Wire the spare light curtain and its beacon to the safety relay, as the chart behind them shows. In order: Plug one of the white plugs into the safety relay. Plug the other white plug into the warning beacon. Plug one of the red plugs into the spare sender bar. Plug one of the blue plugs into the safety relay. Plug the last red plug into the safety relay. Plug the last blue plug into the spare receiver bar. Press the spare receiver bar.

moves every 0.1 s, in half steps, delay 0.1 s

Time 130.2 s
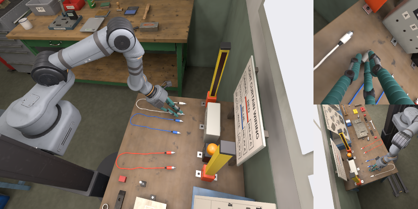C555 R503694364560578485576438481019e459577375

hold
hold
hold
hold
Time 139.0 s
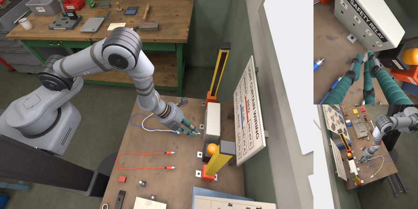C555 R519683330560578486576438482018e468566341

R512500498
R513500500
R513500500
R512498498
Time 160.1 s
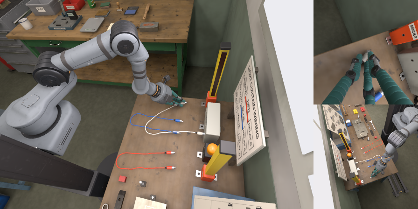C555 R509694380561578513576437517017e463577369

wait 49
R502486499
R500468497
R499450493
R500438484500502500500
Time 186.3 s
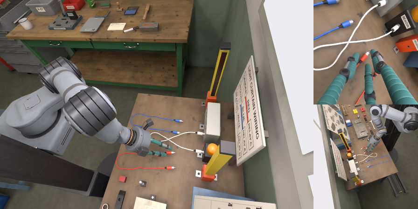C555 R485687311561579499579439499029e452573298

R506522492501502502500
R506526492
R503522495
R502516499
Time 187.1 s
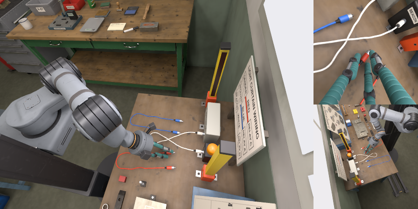C555 R486694310561580499580439498026e454579297

hold
hold
hold
hold
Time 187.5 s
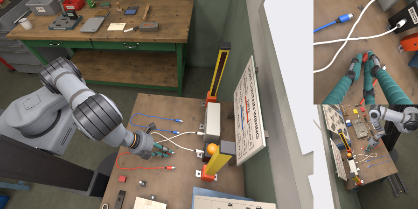C555 R486694310560580499580440498018e454579298

hold
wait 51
R500498500
R501486502
R502470506
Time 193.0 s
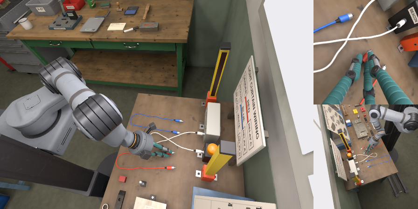C555 R486693309560580498580440498017e454578298

R505450509
R509436514e482430544
R521436532500502500500e475424583
R532442554500504500500e482432613
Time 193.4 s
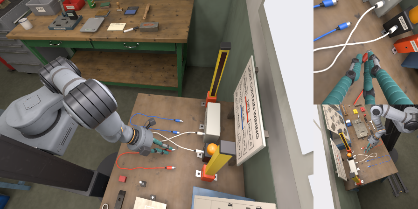C555 R488682312560580498580440498017e451563308

R544462575499508498500e501458624
R552486587499508498500e517486624
R557500591499508498500e518500625
R554502590500510500500
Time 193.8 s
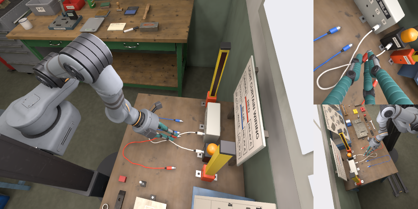C555 R496675326561579496579439494017e452558328

R553498592500510500500
R553498592500508500500
R553500592499508498500
R553500592499508498500
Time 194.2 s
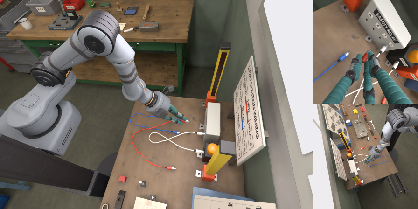C555 R509676348560580492579440488017e454559357

R553498592499508498500
R553498592500508500500
R553500589500506500500
R551504583500504500500
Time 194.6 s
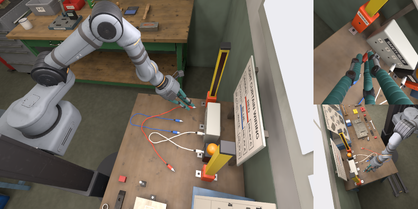C555 R521676368559580487578440484017e455563374

R544518562502502499500
R537530542
R528532518
R517526504
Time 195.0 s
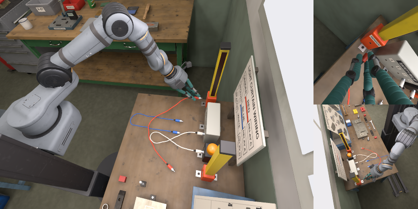C555 R529679379559580486578440483017e459569379

R507514496
R503504497
hold
hold
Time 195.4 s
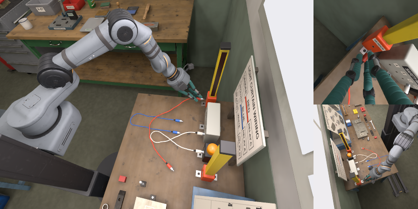C555 R531683380559579487578439483017e461573379

hold
hold
hold
hold
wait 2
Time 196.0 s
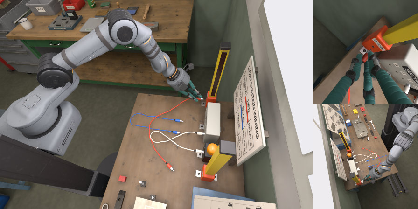C555 R531683380559580487578439483017e461573379

hold
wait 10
R506500501
R510500500
R513500500
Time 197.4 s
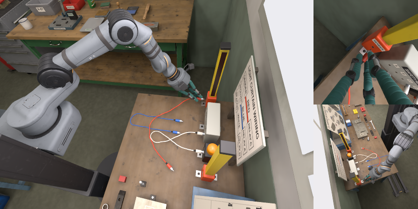C555 R532683380559580487578439483017e461573379

R513500500
R512500498
R512500498
R512498498
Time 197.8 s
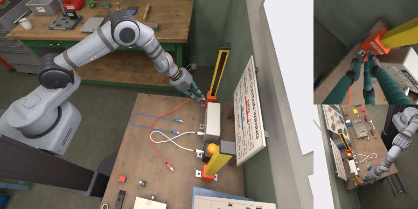C555 R534683379559580487578440482017e463574379

R513498497
R516498497
R517498496
R520498496
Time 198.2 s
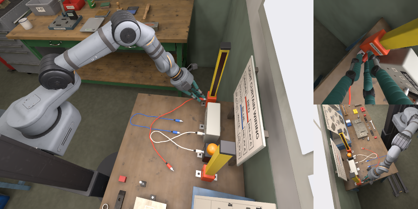C555 R535683379558580487578440482017e464574378

R523498496
R526498494
R529498494
R530496493
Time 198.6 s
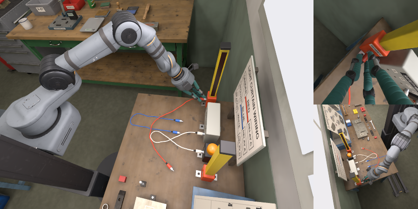C555 R536683379558581487579441482018e465574377

R526496494
hold
R522496495
R517496496
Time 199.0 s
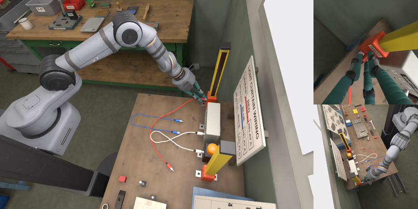C555 R536683379557581487579441482018e465574377

R513496497
R507496496499502496500
R503496497
R499498498
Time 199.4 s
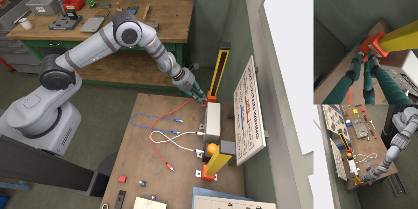C555 R536683379558580487578440482017e464574378

R494498499
hold
hold
hold
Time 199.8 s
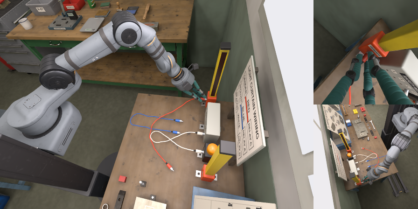C555 R536683379559580487578439482017e463574378

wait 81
R500500500500500500500
hold
hold
hold
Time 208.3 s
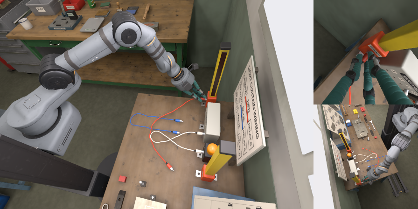C555 R536683379559580487578439482017e464574378

R500500500500500500510
R500500500500500500506
hold
hold
R500498500
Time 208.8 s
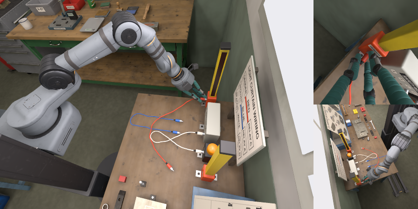C555 R536683379559580487578439482023e464574378

R493492501
R483482501
R467472498
R453466490500500500514
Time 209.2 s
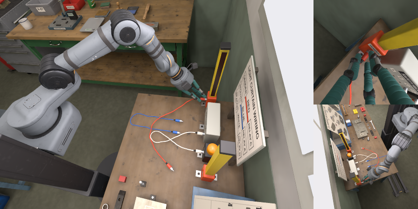C555 R534680379559580487578439482024e461570378

R440470475500502500500
R426480455498504501500
R419490440497504500500
R418498433499504498500
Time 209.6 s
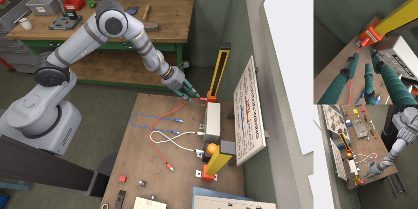C555 R522675374559579486577439482038e454563377

R421512433
R428526438498504501500
R442540449498504501500
R461550465
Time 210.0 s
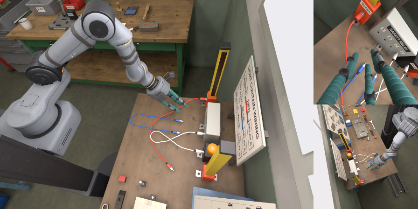C555 R504678359560579485576438480038e449563368

R475548479
R488536489
R496522495500502500500
hold
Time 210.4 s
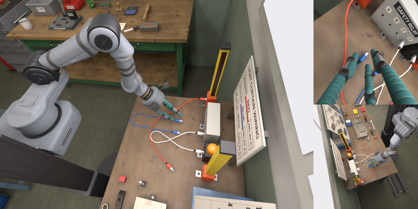C555 R499687355560579484576438480038e451570366

hold
R499502498498500501490
R500510497
R503518495500502500500
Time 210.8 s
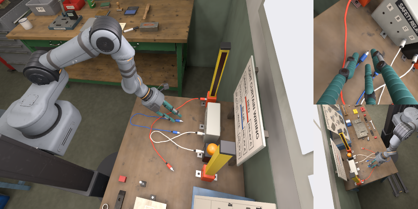C555 R499687355560579484576438479037e451570366

R505524493
R505524493
R502520496
R502514499e512514498
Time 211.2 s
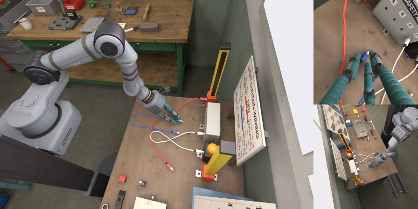C555 R500693354559579483576438479028e453576365

hold
hold
hold
R500500500500500500472
hold
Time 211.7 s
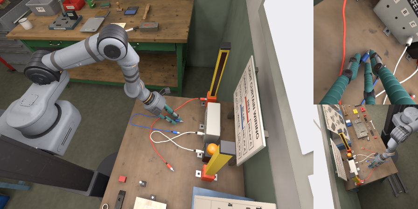C555 R500694353559579483576438479028e454577365

hold
hold
hold
hold
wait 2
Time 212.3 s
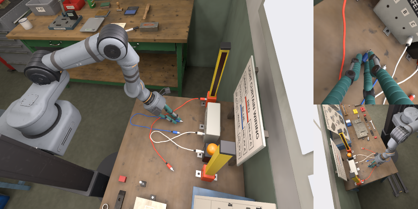C555 R500694353559579483576438479019e454577365

hold
hold
hold
hold
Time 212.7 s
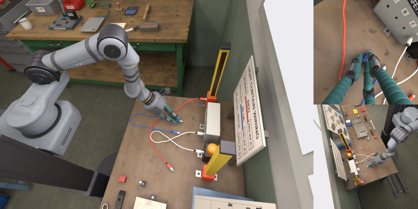C555 R500694353559579483576438479017e454577365

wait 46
R504486502
R511472504
R524458506500498500500
R542452510
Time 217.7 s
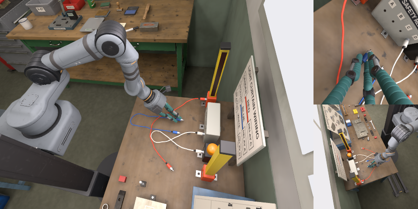C555 R502690354559579483576438479017e453574366

R565462516500496500500
R582476520500494500500
R582490520500494500500
R570498515500496500500
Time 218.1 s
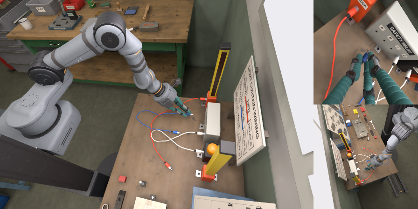C555 R516683357560579485576438481017e455568366

R549502509
R534502503
hold
R506500501
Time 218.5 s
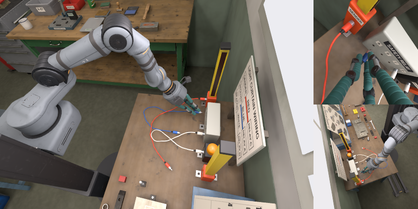C555 R526683359560579486577439482017e460570367

hold
hold
hold
hold
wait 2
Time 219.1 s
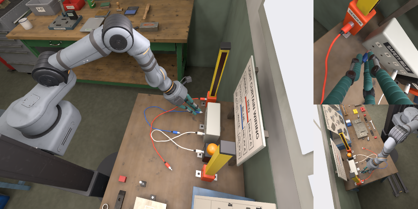C555 R526683359560579486577438482017e460570367

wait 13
R504500499
R509500498
R512500498
R512500498
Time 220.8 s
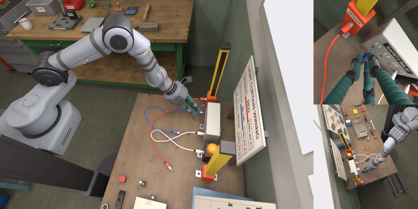C555 R527683359560579485577438482017e461571366

R510500500
R510500500
R512500498
R513498497
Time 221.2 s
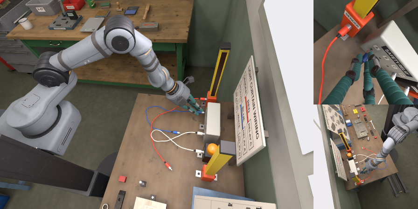C555 R529683359560579486577438482017e462571366

R515498496
R517498496
R521498493
R523498494
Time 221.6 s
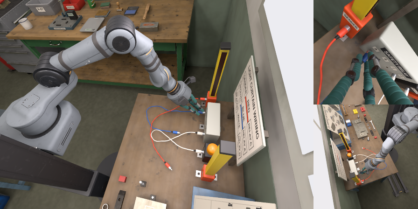C555 R530683358559580486578439482017e463571365

R528496493
R530496493
R530496493
R525496492
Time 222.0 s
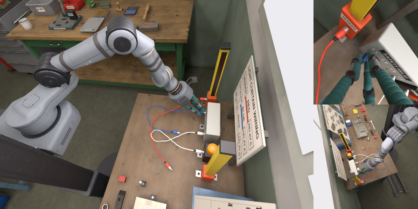C555 R532684358558580486578441482017e464571365

hold
R521496493
R515496496
R510496497
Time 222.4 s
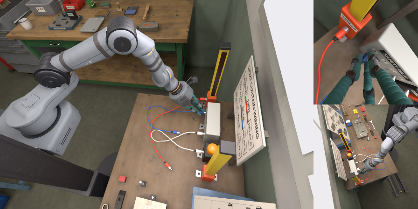C555 R532684358558580486578440482017e463571365

R505496496
R500496497
R496496498
hold
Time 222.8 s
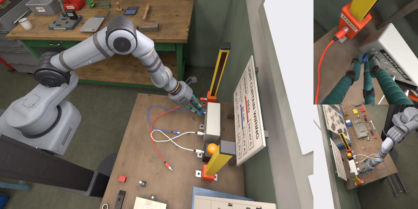C555 R532683358560579486577439482017e463572365

hold
hold
hold
hold
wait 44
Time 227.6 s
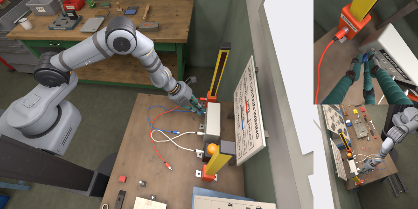C555 R532683358560579486577438483017e462572365

hold
hold
hold
hold
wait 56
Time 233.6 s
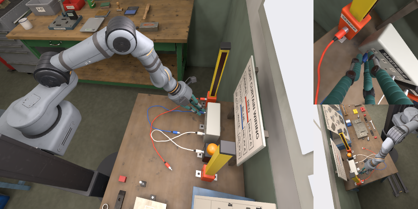C555 R532683358560579486577438483017e462571365

R497500500500502500510
R497500500500502500507
hold
R498500501
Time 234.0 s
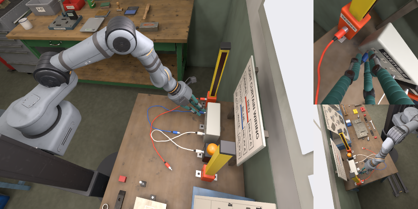C555 R531683358560579485576438482027e462572365

hold
R493492501
R486482502
R472472495
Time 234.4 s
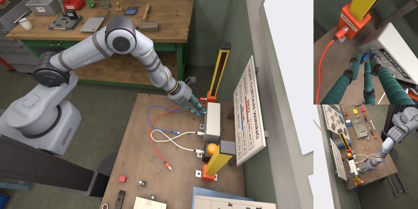C555 R530682358560579485576438482024e461569366

R458466483501504502514
R448470462501510502500
R443480438498518501500
R439492420498524501500
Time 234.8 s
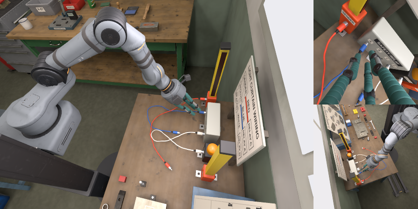C555 R521675353559579483576439478032e455562363

R441498414500528500500
R442500411500530500500
R442502411498532501500
R442502408500534503500e499494462
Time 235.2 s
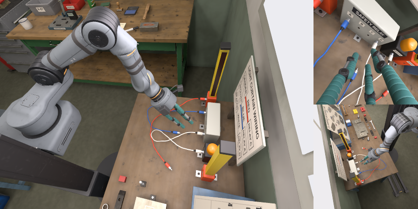C555 R510674337556579474571438465038e452560357

R442502411500532503500e500492459
R442502411498532501500e500496459
R442502411498530501500
R444512417500526500500
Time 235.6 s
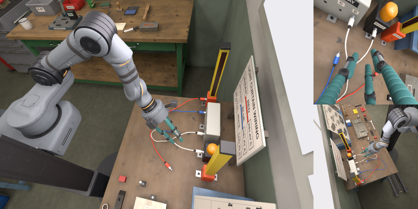C555 R496675315546579460560439448038e451558345

R449526423500524500500
R459540438498518501500
R474548459498510501500
R485544479
